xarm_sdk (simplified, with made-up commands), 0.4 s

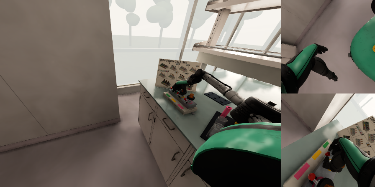R 489 -648 946, 0 0 -100, 99 10 0, 13, tips 18 27 106, 18 67 107, 6 44 73, -10 41 63, -22 41 58. L 131 312 419, -13 16 -98, -99 7 14, 96, tips 15 12 123, 21 -106 124, 4 -106 125, -13 -107 122, -28 -104 102. Base. Head -32 28. Camera 123 -48 1338, 70 -47 -55, -53 -85 5
right.set_servo_cartesian([488.6, -647.7, 946.4, 180.0, -0.3, 95.8])
right.set_gripper_position(117)
right.move_thumb(17.8, 27.0, 106.5)
right.move_index(17.6, 66.6, 107.2)
right.move_middle(5.8, 43.9, 73.4)
right.move_ring(-9.8, 41.5, 63.3)
right.move_little(-22.1, 40.6, 57.7)
left.set_servo_cartesian([131.0, 312.3, 418.8, 171.7, 8.7, -95.1])
left.set_gripper_position(850)
left.move_thumb(15.1, 12.0, 123.1)
left.move_index(21.1, -105.7, 124.2)
left.move_middle(4.0, -106.2, 125.3)
left.move_ring(-12.5, -106.9, 121.5)
left.move_little(-28.1, -104.4, 102.2)
base.move(0.0, 0.0, 0.0)
head.move(-32.0, 28.1)

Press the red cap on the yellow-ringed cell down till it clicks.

right.set_servo_cartesian([488.9, -649.7, 972.3, 180.2, -0.1, 107.7])
right.set_gripper_position(120)
right.move_thumb(17.8, 27.0, 106.4)
right.move_index(17.6, 66.5, 107.2)
right.move_middle(5.8, 43.9, 73.8)
right.move_ring(-9.8, 40.5, 65.5)
right.move_little(-21.2, 39.6, 59.0)
left.set_servo_cartesian([131.1, 312.5, 418.6, 171.7, 8.7, -95.1])
base.move(0.0, 0.1, 0.0)
